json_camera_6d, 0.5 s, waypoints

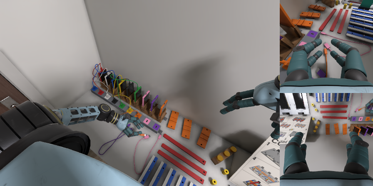R 319 71 387, 0 63 78, -82 -44 36, 112, tips 19 -66 131, 19 66 131, -19 66 131, -19 -66 131. L -6 204 735, 84 48 26, -24 75 -62, 22, tips 19 19 131, 19 -19 131, -19 -19 131, -19 19 131. Base. Camera 773, 0 -63 -78
{"right": {"position": [0.319, 0.071, 0.387], "rotation": [-0.572, 0.636, -0.517, -0.820, -0.444, 0.362], "gripper": 0.112, "thumb": [0.019, -0.066, 0.131], "index": [0.019, 0.066, 0.131], "middle": [-0.019, 0.066, 0.131], "ring": [-0.019, -0.066, 0.131]}, "left": {"position": [-0.006, 0.204, 0.735], "rotation": [0.493, -0.456, -0.741, -0.236, 0.749, -0.618], "gripper": 0.022, "thumb": [0.019, 0.019, 0.131], "index": [0.019, -0.019, 0.131], "middle": [-0.019, -0.019, 0.131], "ring": [-0.019, 0.019, 0.131]}, "base": [0.000, 0.000, 0.000]}

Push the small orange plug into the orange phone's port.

{"right": {"position": [0.320, 0.071, 0.387], "rotation": [-0.572, 0.636, -0.517, -0.820, -0.444, 0.361], "gripper": 0.112, "thumb": [0.019, -0.066, 0.131], "index": [0.019, 0.066, 0.131], "middle": [-0.019, 0.066, 0.131], "ring": [-0.019, -0.066, 0.131]}, "left": {"position": [-0.003, 0.222, 0.755], "rotation": [0.313, -0.584, -0.749, -0.072, 0.772, -0.631], "gripper": 0.022, "thumb": [0.019, 0.019, 0.132], "index": [0.019, -0.019, 0.131], "middle": [-0.019, -0.019, 0.131], "ring": [-0.019, 0.019, 0.131]}, "base": [0.000, 0.000, 0.000]}
